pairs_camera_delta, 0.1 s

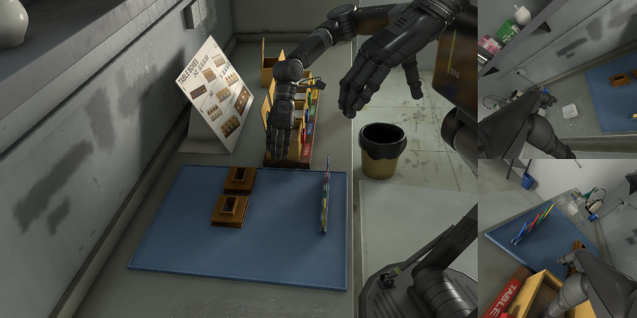R 139 -41 1324, 0 83 56, -20 55 -81, 96, tips 15 -13 122, 21 101 126, 4 106 125, -13 106 122, -27 101 104. L 222 -94 680, 9 83 56, 98 -17 10, 96, tips 15 12 123, 21 -106 124, 4 -106 125, -13 -107 122, -28 -104 102. Base. Camera 793, -9 -83 -56

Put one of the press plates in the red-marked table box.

R: position x=-1 y=-2 z=-2 rotation rx=-0.1 ry=+0.0 rz=+0.0 thumb thumb_x=+1 thumb_y=+1 thumb_z=+1 index index_x=+0 index_y=+4 index_z=-1 middle middle_x=+0 middle_y=-1 middle_z=+0 ring ring_x=+0 ring_y=-1 ring_z=+0 little little_x=-2 little_y=+2 little_z=-1 | L: position x=+0 y=+0 z=+0
